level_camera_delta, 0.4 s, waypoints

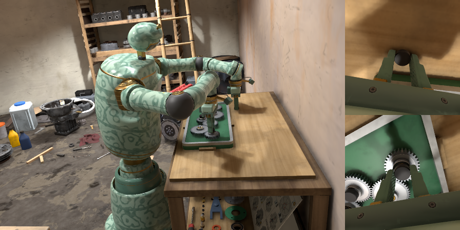R 108 539 1179, -1 100 0, -32 0 -95, 27. L 286 588 1534, 0 100 0, -23 0 -97, 27. Base. Camera 617, -4 36 93, 99 11 0

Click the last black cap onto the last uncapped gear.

R500504500500500500515 L500498500500500500473 B500500500
